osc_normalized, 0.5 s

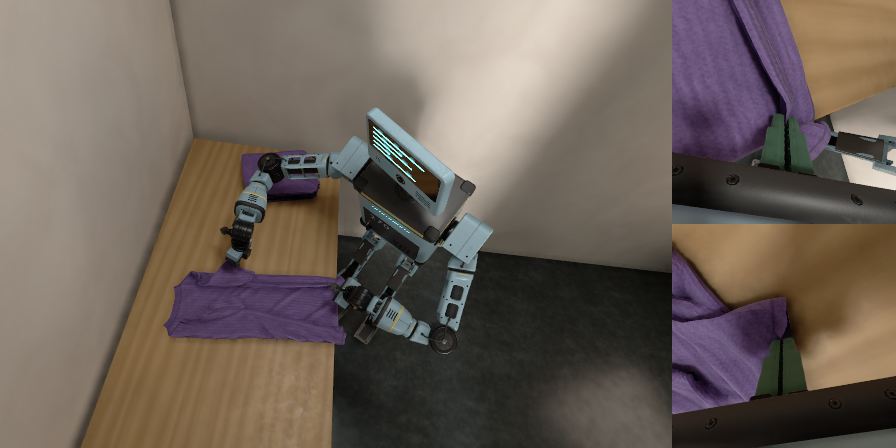R 532 -406 37, 17 -5 -98, -95 -27 -15, 1. L 331 -47 23, -20 -62 -76, -94 -10 33, 3. Base. Camera 1033 242 1436, -54 -28 -80, -63 76 16

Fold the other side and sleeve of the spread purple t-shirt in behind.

[-0.012, -0.005, -0.029, 0.007, -0.010, 0.001, 0.34, 0.000, 0.000, 0.000, 0.000, 0.000, 0.000, 1.00, 0.000, 0.000, 0.000]
